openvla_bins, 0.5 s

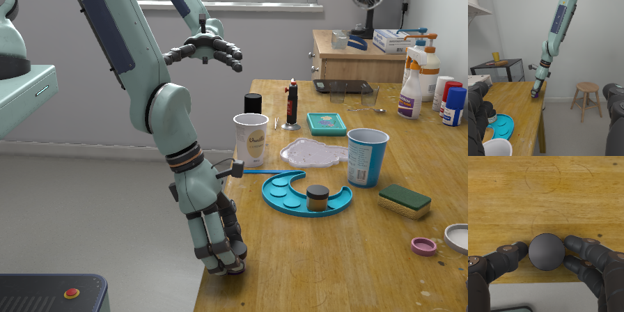R -4 166 834, 40 86 31, -17 40 -90, 49, tips 0 -37 177, 15 34 178, -15 36 178. L -81 -235 1170, -1 47 -88, -100 0 1, 152, tips 0 92 177, 15 -91 178, -15 -91 178. Camera 527, 0 -91 -41

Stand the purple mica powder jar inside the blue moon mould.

128 128 128 128 128 128 67 128 129 127 128 127 127 128 122 128 128 128 128 128 128 128 255 128 128 128 128 128 128 128 128 128
